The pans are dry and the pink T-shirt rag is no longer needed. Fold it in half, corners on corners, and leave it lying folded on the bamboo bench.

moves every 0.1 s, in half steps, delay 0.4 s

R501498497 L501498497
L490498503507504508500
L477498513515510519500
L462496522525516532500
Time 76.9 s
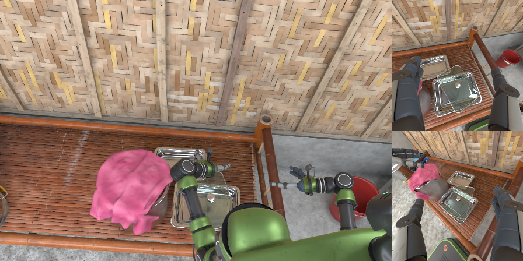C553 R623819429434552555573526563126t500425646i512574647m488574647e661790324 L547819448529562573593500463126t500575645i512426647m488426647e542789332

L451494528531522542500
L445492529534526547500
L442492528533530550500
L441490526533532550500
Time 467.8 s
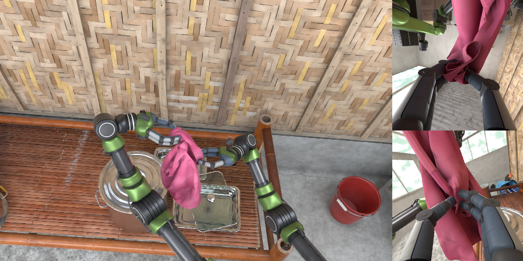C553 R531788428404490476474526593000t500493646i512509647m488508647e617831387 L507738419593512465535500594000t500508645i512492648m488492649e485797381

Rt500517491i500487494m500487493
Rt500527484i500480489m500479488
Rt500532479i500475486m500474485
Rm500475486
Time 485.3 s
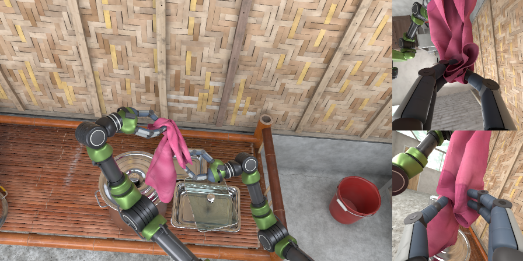C553 R524786423404478520526467591035t500473646i512526647m488526646e615852376 L493736428592537512497476597000t500507645i512492648m488492649e478791372

R573502467466498496500
R567502469471498498500
R558500472477498499500
R537500481486498499500
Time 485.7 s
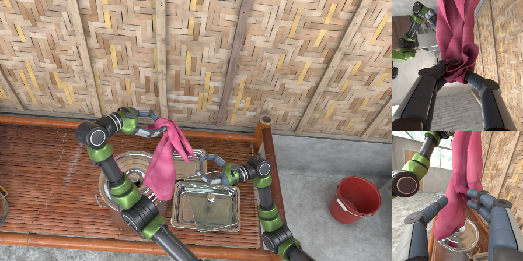C553 R537787419403486521523485596035t500473646i512526647m488526646e621858375 L493736428592537512497476597000t500507645i512492648m488492649e478791372

hold
hold
hold
hold
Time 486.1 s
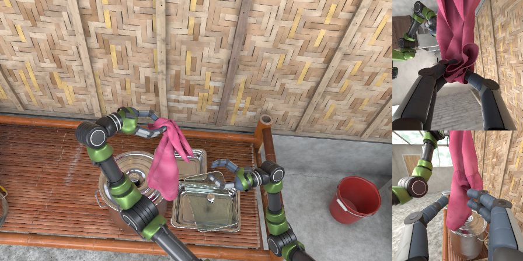C553 R546788415403490523523498597035t500473646i512526647m488526646e627863374 L493736428592537512497476597000t500507645i512492648m488492649e478791372

R503498498
hold
hold
hold
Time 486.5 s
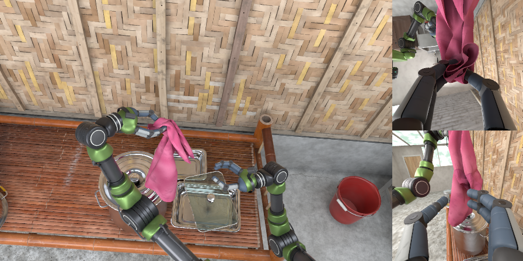C553 R547788414403491522522500597035t500473646i512526647m488526646e627863374 L493736428592537512497476597000t500507645i512492648m488492649e478791372

hold
hold
hold
hold
